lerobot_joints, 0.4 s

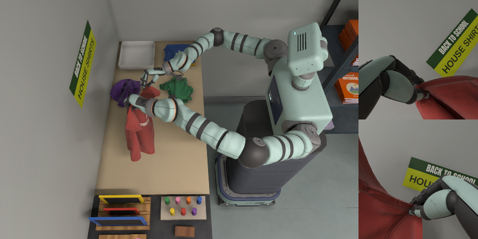R joints 74 49 -54 93 41 -50 100, 662 -82 1194, 51 51 -69, 84 -11 53, 0, tips 12 36 105, 19 42 106, 3 41 104. L joints 121 54 -105 73 92 -26 48, 691 113 1324, 52 -21 -83, -77 31 -56, 0, tips 13 -31 105, 18 -41 105, 6 -40 105. Torso joints 308. Base. Camera 498 658 2129, 1 -52 -86, -100 1 -1
{"right_j1.pos": 73.6, "right_j2.pos": 49.4, "right_j3.pos": -53.6, "right_j4.pos": 93.0, "right_j5.pos": 40.6, "right_j6.pos": -50.0, "right_j7.pos": 99.6, "right_grip.pos": 0, "right_thumb_x.pos": 12.1, "right_thumb_y.pos": 35.7, "right_thumb_z.pos": 104.7, "right_index_x.pos": 18.7, "right_index_y.pos": 42.3, "right_index_z.pos": 105.6, "right_middle_x.pos": 3.4, "right_middle_y.pos": 41.4, "right_middle_z.pos": 104.2, "left_j1.pos": 121.4, "left_j2.pos": 53.8, "left_j3.pos": -105.0, "left_j4.pos": 72.8, "left_j5.pos": 91.8, "left_j6.pos": -26.0, "left_j7.pos": 48.2, "left_grip.pos": 0, "left_thumb_x.pos": 12.5, "left_thumb_y.pos": -31.0, "left_thumb_z.pos": 105.0, "left_index_x.pos": 17.9, "left_index_y.pos": -40.5, "left_index_z.pos": 105.0, "left_middle_x.pos": 5.6, "left_middle_y.pos": -40.4, "left_middle_z.pos": 105.1, "t1.pos": 308.2, "forward.pos": 0.0, "left.pos": 0.0, "turn_left.pos": 0.0}

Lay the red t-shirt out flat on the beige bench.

{"right_j1.pos": 83.9, "right_j2.pos": 45.9, "right_j3.pos": -60.4, "right_j4.pos": 78.0, "right_j5.pos": 43.5, "right_j6.pos": -46.1, "right_j7.pos": 85.8, "right_grip.pos": 0, "right_thumb_x.pos": 15.6, "right_thumb_y.pos": 58.7, "right_thumb_z.pos": 93.4, "right_index_x.pos": 15.6, "right_index_y.pos": 25.5, "right_index_z.pos": 97.2, "right_middle_x.pos": 4.0, "right_middle_y.pos": 35.2, "right_middle_z.pos": 101.0, "left_j1.pos": 117.1, "left_j2.pos": 49.5, "left_j3.pos": -106.4, "left_j4.pos": 65.3, "left_j5.pos": 77.0, "left_j6.pos": -22.1, "left_j7.pos": 60.2, "left_grip.pos": 0, "left_thumb_x.pos": 14.9, "left_thumb_y.pos": -54.3, "left_thumb_z.pos": 95.0, "left_index_x.pos": 15.9, "left_index_y.pos": -25.4, "left_index_z.pos": 97.9, "left_middle_x.pos": 4.0, "left_middle_y.pos": -33.6, "left_middle_z.pos": 101.3, "t1.pos": 307.6, "forward.pos": 0.0, "left.pos": 0.1, "turn_left.pos": 0.0}
